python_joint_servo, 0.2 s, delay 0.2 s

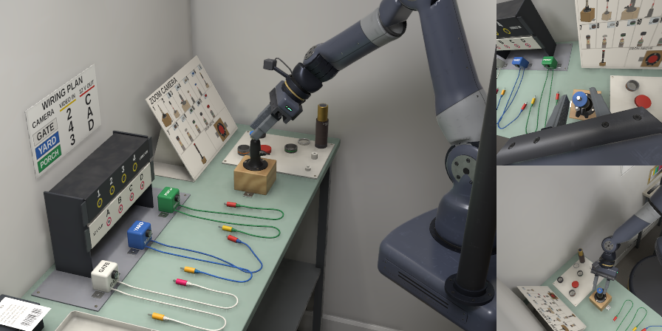R joints -8 33 95 58 35 88, 563 177 146, 38 54 -75, 82 -58 0, 41. Torso joints 406. Camera -671 1115 912, 70 -52 -49, -60 -80 0
arm.servo_j([-0.132, 0.580, 1.658, 1.014, 0.615, 1.544])
arm.gripper.move(0.041)
torso.move(0.406)

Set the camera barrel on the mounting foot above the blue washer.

arm.servo_j([-0.104, 0.536, 1.680, 0.986, 0.644, 1.556])
arm.gripper.move(0.049)
